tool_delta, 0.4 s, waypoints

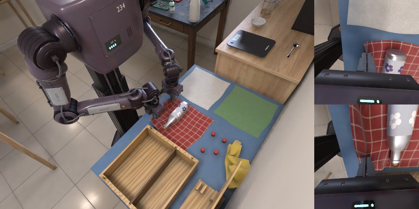R -101 856 550, -1 100 1, 76 2 -65, 2. L -1 856 671, -1 100 1, 76 2 -65, 2. Base. Camera 901, -8 80 59, 99 10 0

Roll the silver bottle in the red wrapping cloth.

R500505492500500500498 L500506492502500500498 B499499500
